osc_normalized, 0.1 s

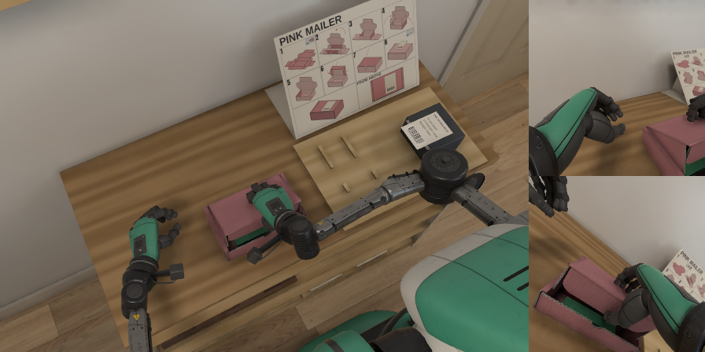R 490 154 903, 26 1 -97, 97 4 26, 55, tips 15 12 125, 21 82 125, 4 83 125, -13 78 122, -28 79 110. L 539 349 952, 33 -61 -72, -91 -1 -40, 12, tips 15 -34 124, 21 -60 125, 4 -60 126, -13 -61 121, -27 -63 109. Base. Camera 90 361 2004, 39 -21 -90, -45 -89 1

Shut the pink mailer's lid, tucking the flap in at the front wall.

[-0.004, 0.000, -0.004, 0.002, -0.011, 0.001, 0.18, 0.000, 0.000, 0.000, 0.000, 0.000, 0.000, -0.001, -0.007, 0.001, 0.000, 0.006, 0.001, 0.000, 0.000, 0.000, 0.005, 0.003, 0.001, 0.016, 0.001, -0.033, 0.75, 0.000, 0.000, 0.000, 0.000, 0.000, 0.000, 0.000, 0.000, 0.000, 0.000, 0.000, 0.000, 0.000, 0.000, 0.000, 0.000, 0.000, 0.000]
